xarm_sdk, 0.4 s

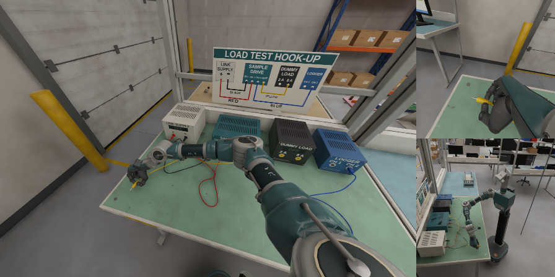R 554 117 40, -31 37 -88, 76 65 0, 0, tips 18 35 106, 19 57 107, 7 44 63, -10 41 57, -22 42 51. Base. Head -25 42. Camera 130 -38 606, 67 -31 -67, -42 -91 0
arm.set_servo_cartesian([553.8, 117.4, 40.0, 179.8, -28.7, 130.7])
arm.set_gripper_position(0)
arm.move_thumb(18.1, 35.4, 105.8)
arm.move_index(18.6, 56.6, 107.3)
arm.move_middle(6.6, 43.8, 63.4)
arm.move_ring(-9.6, 41.1, 56.6)
arm.move_little(-21.5, 41.5, 51.5)
base.move(0.0, 0.0, 0.0)
head.move(-24.9, 41.9)

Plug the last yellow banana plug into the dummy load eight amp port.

arm.set_servo_cartesian([549.1, 109.6, 45.6, 183.2, -28.4, 124.1])
arm.move_thumb(18.3, 41.6, 102.6)
arm.move_index(19.5, 50.6, 104.1)
arm.move_middle(6.6, 44.7, 62.8)
arm.move_ring(-10.1, 43.5, 56.2)
arm.move_little(-21.1, 41.3, 51.5)
base.move(0.1, 0.0, 0.0)
head.move(-24.8, 41.9)
